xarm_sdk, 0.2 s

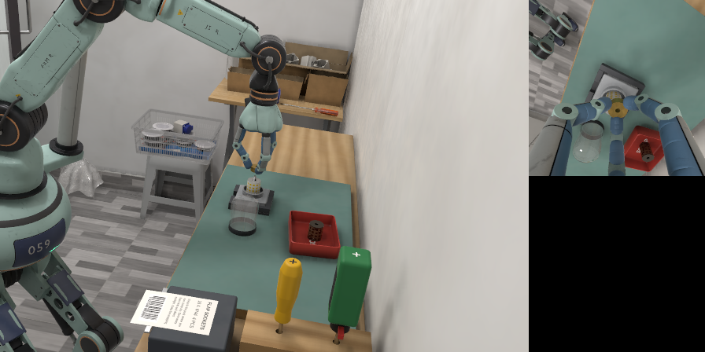R 460 254 114, 1 0 -100, 94 35 1, 20, tips 0 -16 146, 16 9 147, -16 9 147. Base. Camera 980 -694 606, -42 80 -43, 85 51 12
arm.set_servo_cartesian([460.0, 254.5, 113.7, 179.6, 0.1, 110.2])
arm.set_gripper_position(117)
arm.move_thumb(0.0, -16.2, 146.1)
arm.move_index(15.9, 8.9, 146.5)
arm.move_middle(-16.4, 9.3, 147.0)
base.move(0.0, 0.0, 0.0)

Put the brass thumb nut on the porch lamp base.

arm.set_servo_cartesian([468.0, 240.2, 113.7, 179.6, 0.1, 124.7])
arm.set_gripper_position(27)
arm.move_thumb(0.0, -3.4, 140.1)
arm.move_index(-1.0, -0.8, 137.3)
arm.move_middle(0.0, -0.3, 137.7)
base.move(0.1, 0.1, 0.0)
